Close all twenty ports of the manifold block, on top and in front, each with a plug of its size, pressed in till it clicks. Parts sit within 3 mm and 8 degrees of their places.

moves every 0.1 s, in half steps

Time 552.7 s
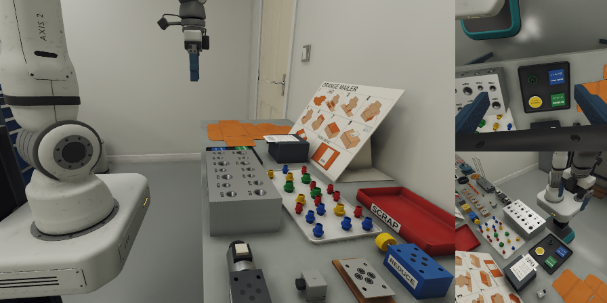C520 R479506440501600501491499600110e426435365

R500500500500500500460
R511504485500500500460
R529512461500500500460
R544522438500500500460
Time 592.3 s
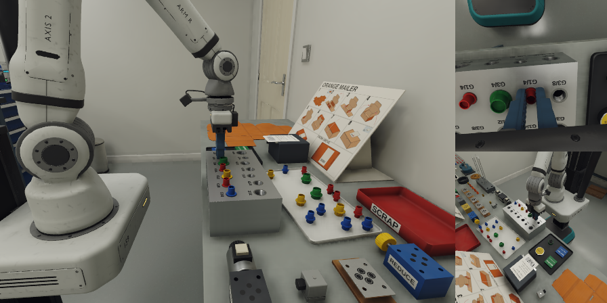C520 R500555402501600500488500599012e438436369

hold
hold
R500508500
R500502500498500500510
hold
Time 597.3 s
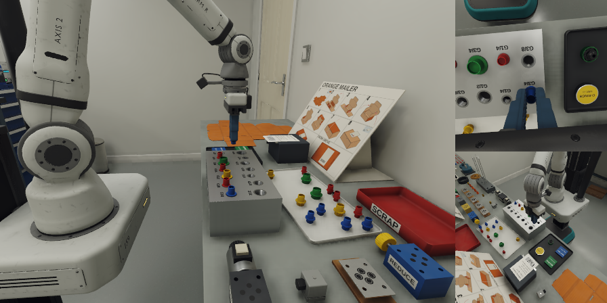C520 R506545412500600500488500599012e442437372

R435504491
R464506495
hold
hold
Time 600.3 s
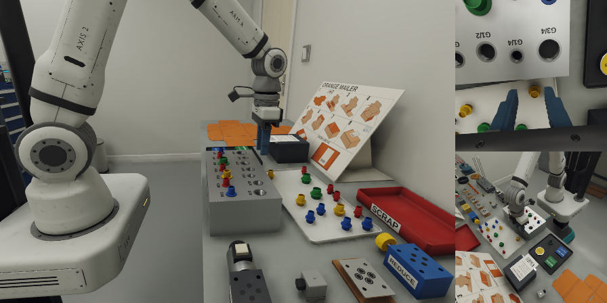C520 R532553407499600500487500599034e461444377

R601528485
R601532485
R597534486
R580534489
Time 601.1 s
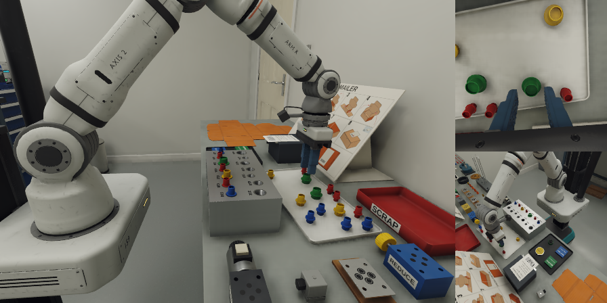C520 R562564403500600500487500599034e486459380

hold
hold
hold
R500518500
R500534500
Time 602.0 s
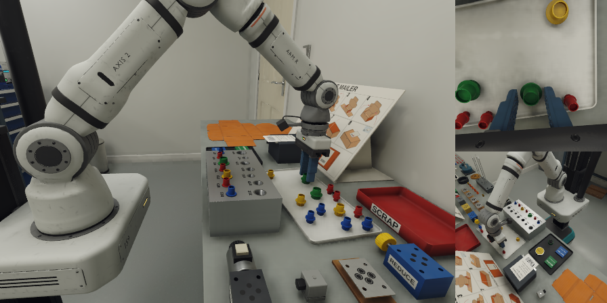C520 R562570403500600500487500599034e488461381

R500500500
R500500500500500500466
R500500500
hold
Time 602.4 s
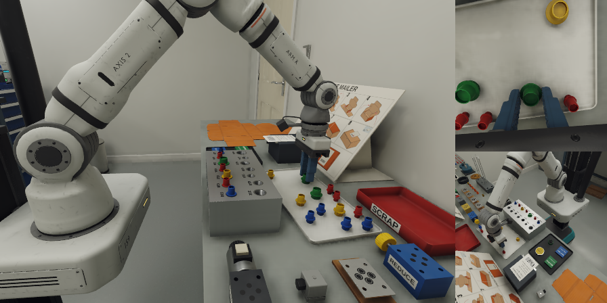C520 R562571403500600500487500599023e488461381

hold
hold
hold
R496496501
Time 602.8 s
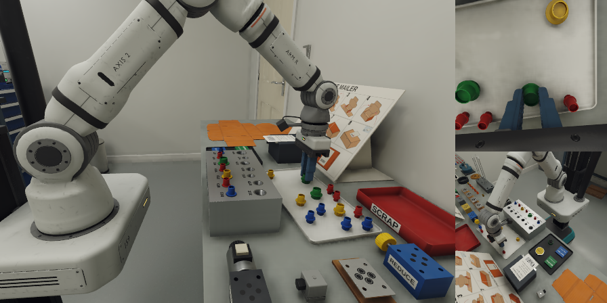C520 R562571403500600500487500599019e488461381

R482480504
R463460508
R441450512
R426448516
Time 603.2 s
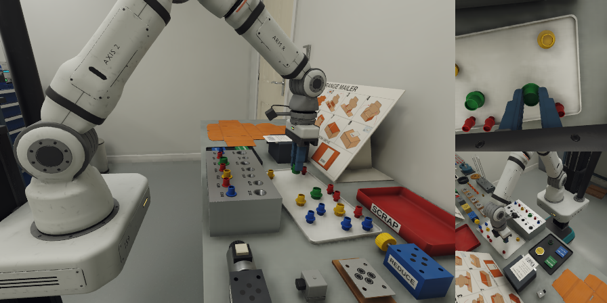C520 R552562405501600500487500599019e480455380

R420450517
R420452517
R418456517
R416458518
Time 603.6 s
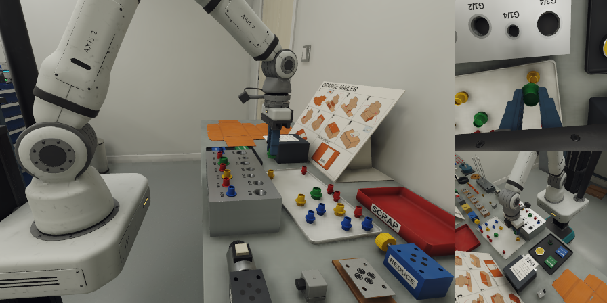C520 R536553408501600500487500599019e464445378

R416460518
R418464517
R428478515
R443488512
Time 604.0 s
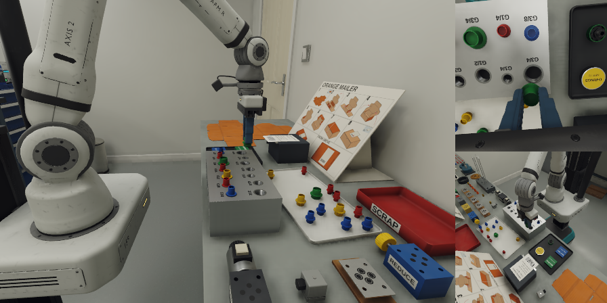C520 R519546411501600500487500599019e449439375

R469496507
hold
hold
hold
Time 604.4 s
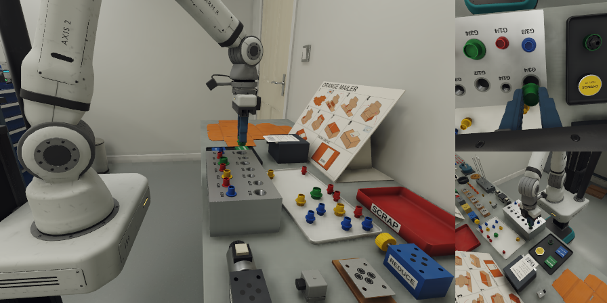C520 R515546412500600500487500599019e447438374

R500518500
R500534500
R500534500
R500526500
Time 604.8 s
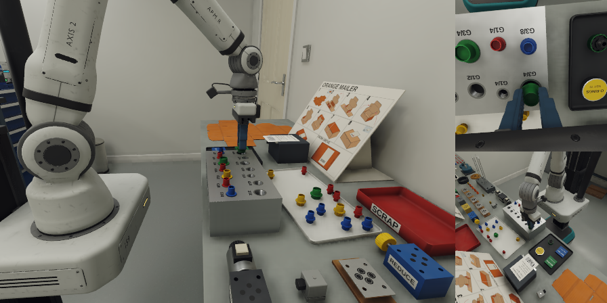C520 R515552412500600500487500599019e449439376

R500526500
R500530500
R500526500
R500518500
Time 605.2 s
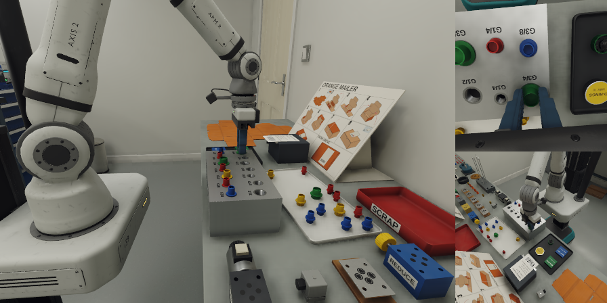C520 R515555412500600500487500599019e451440377

hold
hold
R500508500
R500502500498500500510
R500500500
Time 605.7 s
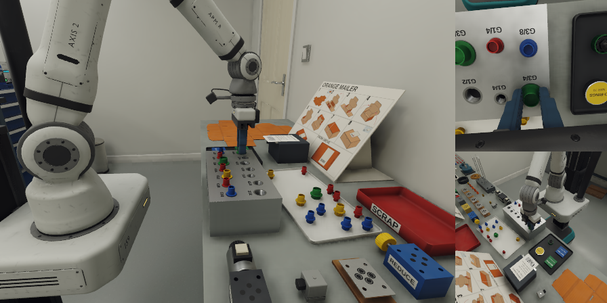C520 R515555412500600500487500599021e451440377

hold
hold
R500496500
R500476500
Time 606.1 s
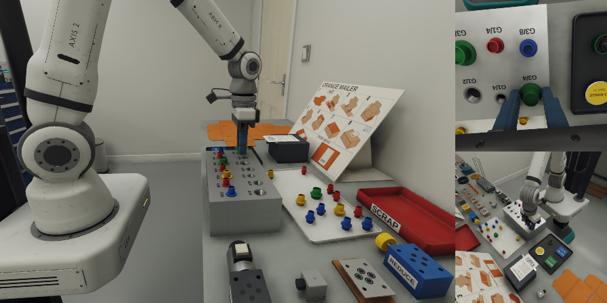C520 R515554412500600499487501599029e451440377

R508458500
R544468503
R585492507
R606512508
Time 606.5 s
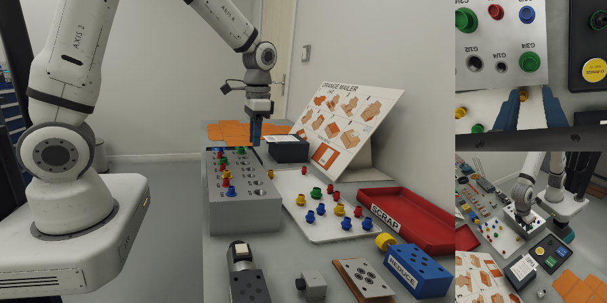C520 R527549413500600499487501599029e455441378

R606520506
R602526507
R602532507
R600538508
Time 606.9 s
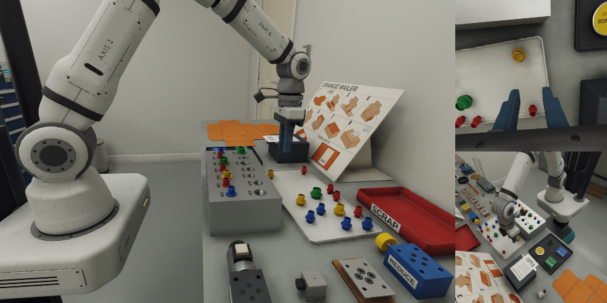C520 R549555415500600499487501599029e473451383

R593544507
R575546505
R552542503
R525524501
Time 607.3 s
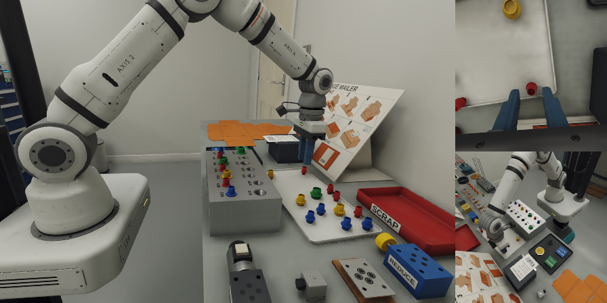C520 R564564417500600499487501599029e487463387

R508508500502500500500
hold
hold
R498516502
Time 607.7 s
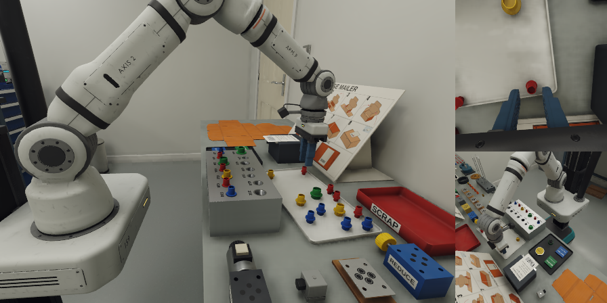C520 R564565417500600500487500599029e488464387

R498530502
R498530500
R498520500
hold
